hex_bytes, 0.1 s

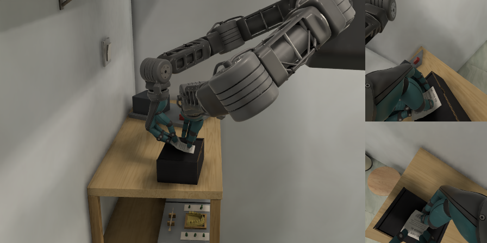R -36 511 1197, 64 76 -9, -75 65 16, 0, tips 15 40 124, 21 50 125, 4 51 125, -12 47 122. L 21 508 1186, -21 97 13, -18 9 -98, 25, tips 15 -27 124, 21 -67 125, 4 -67 125, -12 -68 122. Base. Camera 1473, 0 35 94, 100 1 0

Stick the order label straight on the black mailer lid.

80B817814800800800FFF80080080080080080080080080080080080080A8058307F1808807BBE800800800800800800800800800800800800800800800
